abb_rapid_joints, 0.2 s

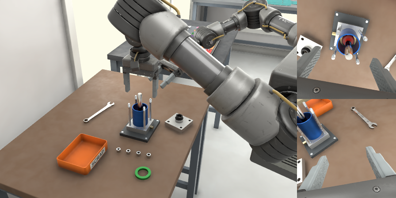R joints 98 35 -118 96 -7 15 -94, 616 -61 101, 22 83 -50, 97 -26 0, 70. L joints 124 12 -118 93 -68 32 94, 546 127 166, 0 0 -100, 96 27 0, 92. Torso joints 638. Base. Camera -3 776 658, 53 -67 -53, -78 -62 0
T_ROB_R: MoveAbsJ [98.1,35.3,-117.5,95.7,-6.9,15.5,-94.2], vmax, fine, tool0;
T_ROB_R: g_MoveTo 70.0;
T_ROB_L: MoveAbsJ [123.6,12.4,-118.5,92.6,-67.9,31.8,93.8], vmax, fine, tool0;
T_ROB_L: g_MoveTo 91.8;
Set_torso [637.6];
Set_base [0.0,0.0,0.0];

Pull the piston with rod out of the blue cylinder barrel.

T_ROB_R: MoveAbsJ [98.1,35.4,-117.5,95.8,-6.8,15.4,-94.2], vmax, fine, tool0;
T_ROB_L: MoveAbsJ [121.3,12.9,-118.9,93.2,-67.0,29.1,94.4], vmax, fine, tool0;
Set_base [-0.1,0.0,0.0];
